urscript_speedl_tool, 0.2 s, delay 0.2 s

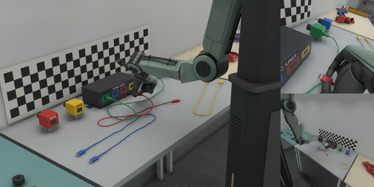R -26 704 1655, -27 94 20, 62 1 78, 4, tips 23 39 129, 24 70 131, 8 54 75, -14 52 67. Base. Camera 744, -1 39 92, 100 3 0

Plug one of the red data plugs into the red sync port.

speedl(in_tool([0.107, 0.008, 0.040, 0.11, -0.01, -0.12]), a=5)
rq_move(255)
set_thumb([0.000, 0.015, -0.008])
set_index([0.002, -0.013, -0.008])
set_middle([0.000, 0.000, 0.000])
set_ring([0.000, 0.000, 0.000])
set_base([0.000, 0.000, 0.00])
